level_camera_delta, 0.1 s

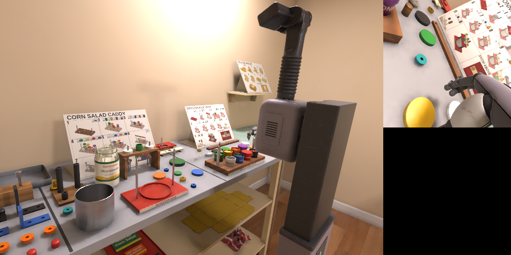R 471 400 1452, 0 100 0, -96 0 29, 74, tips 12 -4 105, 20 83 106, 5 83 105, -8 34 55. Base. Camera 1317, 1 23 97, 100 -6 0

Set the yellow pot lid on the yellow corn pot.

R500506500500500500501t500500500i500499500m500500500r500500500 B500500500
